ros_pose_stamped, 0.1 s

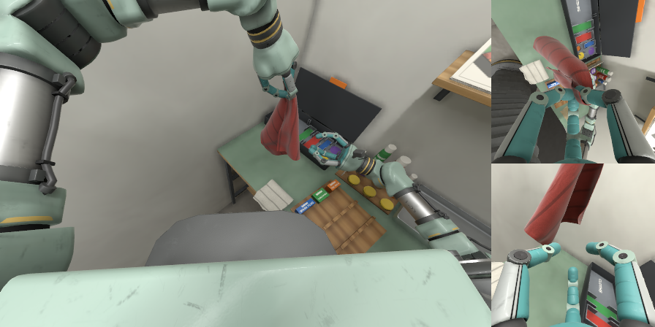R 474 -277 1020, 56 83 0, 83 -56 -4, 46, tips 0 -31 147, 27 16 147, -27 15 146. L 485 -132 1229, 16 -44 -88, 73 -55 40, 0, tips 0 10 144, 3 -4 142, -7 -4 143. Base. Head -3 56. Camera 97 -7 1492, 55 -3 -83, -5 -100 0
right_pose: {position: {x: 0.4740, y: -0.2766, z: 1.0205}, orientation: {x: -0.631, y: -0.318, z: -0.619, w: 0.343}}
right_gripper: {position: 0.0458}
right_thumb: {thumb_x: 0.0000, thumb_y: -0.0306, thumb_z: 0.1465}
right_index: {index_x: 0.0271, index_y: 0.0158, index_z: 0.1471}
right_middle: {middle_x: -0.0267, middle_y: 0.0151, middle_z: 0.1461}
left_pose: {position: {x: 0.4846, y: -0.1315, z: 1.2286}, orientation: {x: 0.880, y: 0.409, z: -0.022, w: 0.240}}
left_gripper: {position: 0.0000}
left_thumb: {thumb_x: 0.0000, thumb_y: 0.0103, thumb_z: 0.1440}
left_index: {index_x: 0.0031, index_y: -0.0042, index_z: 0.1421}
left_middle: {middle_x: -0.0074, middle_y: -0.0038, middle_z: 0.1432}
base: {forward: 0.0000, left: 0.0000, turn_left: 0.000}
head: {pan: -0.053, tilt: 0.979}

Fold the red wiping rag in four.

right_pose: {position: {x: 0.4970, y: -0.2674, z: 1.0299}, orientation: {x: -0.588, y: -0.329, z: -0.637, w: 0.375}}
right_gripper: {position: 0.0459}
right_thumb: {thumb_x: 0.0000, thumb_y: -0.0300, thumb_z: 0.1467}
right_index: {index_x: 0.0271, index_y: 0.0160, index_z: 0.1470}
right_middle: {middle_x: -0.0268, middle_y: 0.0151, middle_z: 0.1461}
left_pose: {position: {x: 0.4843, y: -0.1316, z: 1.2288}, orientation: {x: 0.880, y: 0.409, z: -0.023, w: 0.240}}
left_gripper: {position: 0.0193}
left_thumb: {thumb_x: 0.0000, thumb_y: -0.0108, thumb_z: 0.1303}
left_index: {index_x: -0.0185, index_y: 0.0105, index_z: 0.1214}
left_middle: {middle_x: 0.0178, middle_y: 0.0100, middle_z: 0.1223}
base: {forward: -0.0001, left: 0.0000, turn_left: 0.000}
